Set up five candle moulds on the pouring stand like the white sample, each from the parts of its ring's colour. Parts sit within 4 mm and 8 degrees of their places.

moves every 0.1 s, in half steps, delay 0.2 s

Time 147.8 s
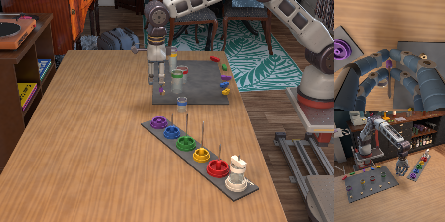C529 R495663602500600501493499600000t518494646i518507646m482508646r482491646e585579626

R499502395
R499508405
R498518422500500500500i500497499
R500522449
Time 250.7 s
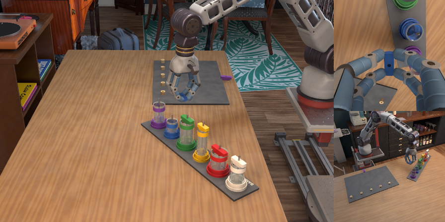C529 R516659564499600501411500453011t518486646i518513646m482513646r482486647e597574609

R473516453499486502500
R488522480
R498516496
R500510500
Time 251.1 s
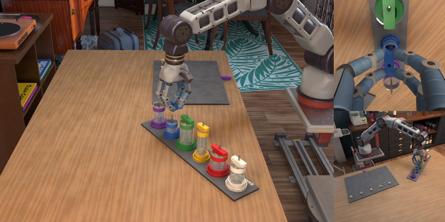C529 R510662554499600501417500444011t518486646i518513646m482513646r482486647e591583602

hold
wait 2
R500502500
R500506500503502500500
R500510500
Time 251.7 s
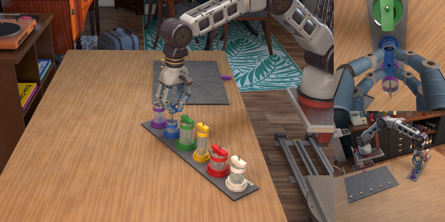C529 R510663554499600500417499444011t518486646i518513646m482513646r482486647e591583602

R501510498
R500510500
R500510500
R500510500
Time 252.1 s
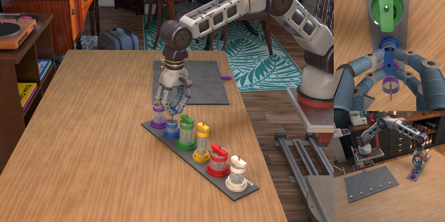C529 R510665554499600502417500445011t518486646i518513646m482513646r482486647e590584601

R500510500
R500512500
R500510500
R500510500
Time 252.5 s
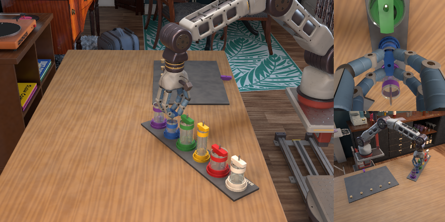C529 R510667554499600501417500445011t518486646i518513646m482513646r482486647e590584601

R500510500
R500510500
R500508500
R500508500
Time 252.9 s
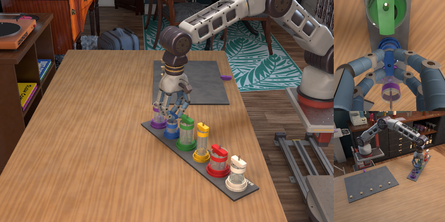C529 R510670554499600502417500445011t518486646i518513646m482513646r482486647e590585601

R500510500
R500510500
R500510500
R500508500
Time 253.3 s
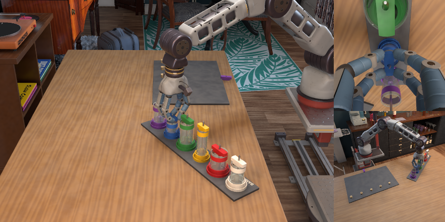C529 R510672554499600502417500445011t518486646i518513646m482513646r482486647e589586601

hold
hold
Rt500505498i500492497m500492497r500509497
R500502500t500501500i500499500m500499500r500501500
R500500500t500499500i500501500m500501500r500499500
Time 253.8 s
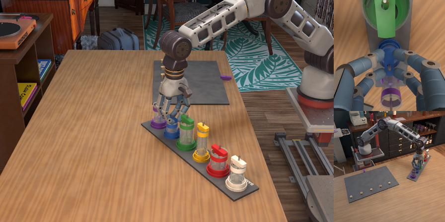C529 R510673554499600501417500445011t518486646i518513646m482513646r482487646e589586601

R500498500
Rt500499500i500501500m500500499r500499500
R500494500t500499500m500501500r500499500
R500480500t500495500i500505500m500505500r500495500
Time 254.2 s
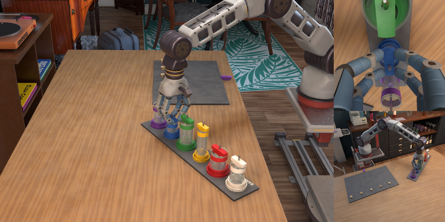C529 R510673554499600502417500445014t518484646i518515647m482515647r482485647e589586601

R502464504500498500500t500491500i500509500m500509500r500491500
R514446524500494500500t500489500i500512500m500511500r500488500
R527438550500490500500t500492500i500510500m500510500
R543452575502486501500m500506500
